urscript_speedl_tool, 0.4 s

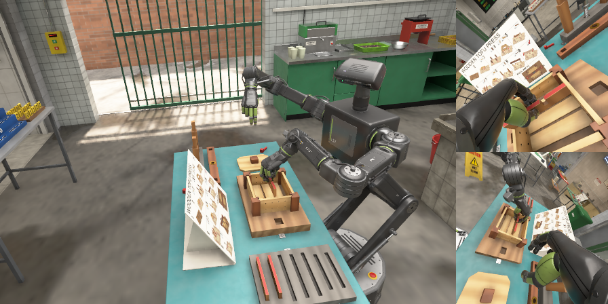R 90 596 1351, 0 100 0, -13 0 -99, 46, tips 15 16 124, 24 77 125, 6 77 125, -10 40 66, -21 39 59. L 137 765 1096, -4 100 0, 99 4 13, 5, tips 15 -37 124, 23 -57 126, 6 -57 125, -10 -43 56, -22 -41 51. Base. Camera 903, -3 49 87, 100 6 0

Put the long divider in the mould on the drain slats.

speedl(in_tool([0.000, 0.000, 0.000, 0.00, 0.00, 0.00]), a=5) # right
rq_move(132) # right
set_thumb([0.000, 0.000, 0.000]) # right
set_index([0.000, 0.000, 0.000]) # right
set_middle([0.000, 0.000, 0.000]) # right
set_ring([0.000, 0.000, 0.000]) # right
set_little([0.000, 0.000, 0.000]) # right
speedl(in_tool([0.000, 0.002, 0.021, 0.03, -0.01, 0.00]), a=5) # left
rq_move(255) # left
set_thumb([0.000, 0.000, 0.000]) # left
set_index([0.000, 0.000, 0.000]) # left
set_middle([0.000, 0.000, 0.000]) # left
set_ring([0.000, 0.000, 0.000]) # left
set_little([0.000, 0.000, 0.000]) # left
set_base([0.000, 0.000, 0.000])
